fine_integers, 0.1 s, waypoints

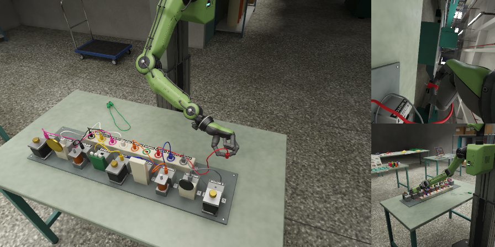R 506 -520 140, 57 -66 -48, 79 61 9, 2, tips 18 34 106, 18 57 108, 7 45 63, -10 43 56. Base. Camera 677 -1073 796, -41 63 -66, 84 54 -1
50593,-52022,14032,9754,18679,-4623,227,1787,3382,10639,1835,5681,10848,665,4536,6255,-982,4280,5593,0,0,0

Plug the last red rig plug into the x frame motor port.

51912,-55546,14049,8766,18049,-5964,0,1854,4090,10288,1966,4866,10416,666,4438,6329,-984,4283,5585,5,0,-4
